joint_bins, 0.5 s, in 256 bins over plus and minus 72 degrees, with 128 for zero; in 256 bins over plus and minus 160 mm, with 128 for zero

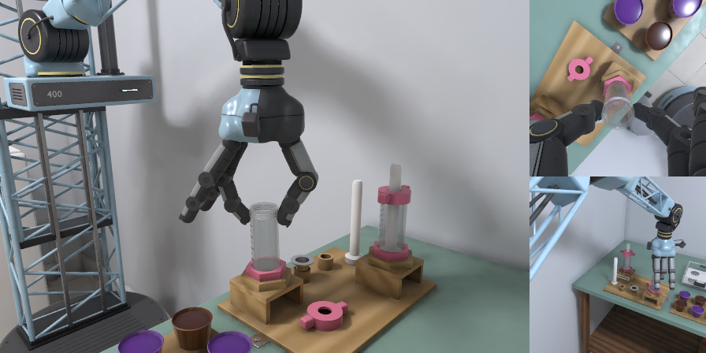R joints -14 63 -32 66 33 60 126, 913 -29 962, 0 0 -100, -83 -56 0, 35, tips 0 -30 175, 30 106 172, 0 28 178, -30 102 174. Torso joints 609. Camera 1332 -430 1164, -70 67 -25, 70 72 -1

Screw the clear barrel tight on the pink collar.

125 130 122 128 135 130 161 34 128 127 129 128 128 128 128 129 129 128 128 127 128
